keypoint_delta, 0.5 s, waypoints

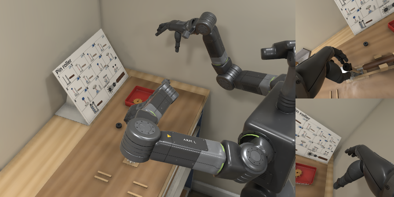R 98 769 1322, -30 92 24, -72 -38 57, 96, tips 15 -12 123, 21 106 124, 4 106 125, -13 107 122, -28 104 102. L -24 943 964, 0 100 1, 97 0 -24, 32, tips 14 -23 124, 24 -70 125, 6 -71 125, -10 -40 66, -21 -39 60. Base. Camera 1100, 1 64 77, 100 -1 0

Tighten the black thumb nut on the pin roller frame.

R500500500t500500500i500500500r500500500 L501500502487499552512499443t500500500i500500500m500500500r500500499l500500500 B500500500
